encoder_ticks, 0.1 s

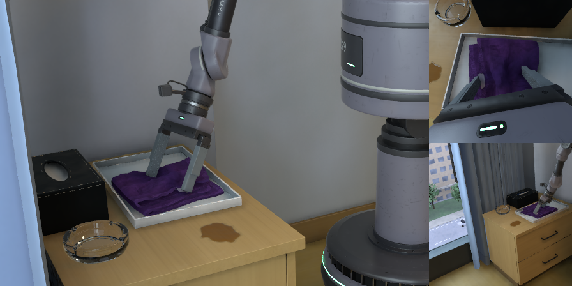R joints -10 81 81 125 17 24, 609 158 564, 42 28 -87, 56 -83 0, 110. Torso joints 61. Camera 701 1574 1136, -13 -93 -33, -99 15 -5
1931,2971,2966,3475,2245,2324,110,61

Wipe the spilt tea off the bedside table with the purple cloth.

1931,2982,2953,3462,2242,2337,110,61
